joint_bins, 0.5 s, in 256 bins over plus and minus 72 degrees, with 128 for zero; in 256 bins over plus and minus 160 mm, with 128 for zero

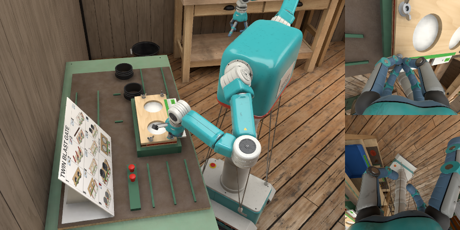R joints 26 107 -19 134 -73 83 51, 288 -399 214, 0 0 -100, -99 11 0, 27, tips 0 -20 111, 96 0 108, 0 21 111, -95 0 110. L joints -52 57 47 139 -92 78 14, 188 456 117, 29 -25 -92, 95 13 27, 5, tips 0 9 122, 9 0 122, 0 -9 122, -7 0 122. Torso joints 480. Base. Camera -357 1322 1135, 40 -63 -67, -84 -55 2

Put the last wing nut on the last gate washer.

128 128 128 128 128 128 128 55 128 128 128 128 128 128 128 128 128 128 128 128 132 121 128 126 131 132 117 0 128 128 128 128 128 128 128 128 128 128 128 128 128 128 128 128
